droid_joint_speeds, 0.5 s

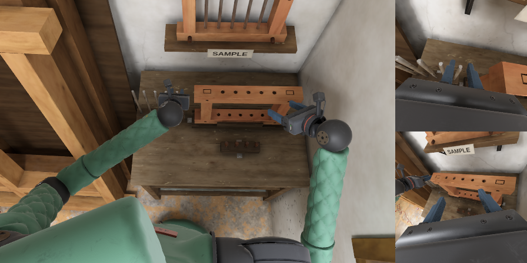R joints -12 24 25 137 60 -83 -13, 548 -390 421, 66 44 -61, 45 -88 -15, 78. L joints 21 19 -53 114 -11 -80 54, 695 -29 254, 76 -3 -65, -5 -100 -1, 29. Torso joints 945. Base. Camera 141 -118 1271, 35 0 -94, 2 -100 0

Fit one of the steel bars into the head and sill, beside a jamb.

[0.00, 0.00, 0.00, 0.00, 0.00, 0.00, 0.00, 0.29, 0.00, 0.00, 0.00, -0.01, 0.00, 0.01, 0.01, 0.74, 0.001, 0.000, 0.000, 0.000]
